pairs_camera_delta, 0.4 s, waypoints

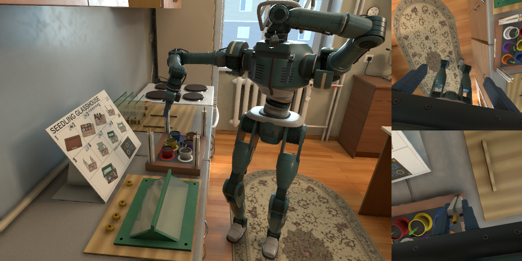R -140 -82 1238, -28 85 44, 13 -42 90, 21. L 263 -189 929, -2 90 43, -87 -23 44, 110. Base. Camera 596, 2 -90 -42

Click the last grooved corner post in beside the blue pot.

R: position x=+0 y=+9 z=+4 grip=-20 | base forward=+0 left=+0 turn_left=+0.0
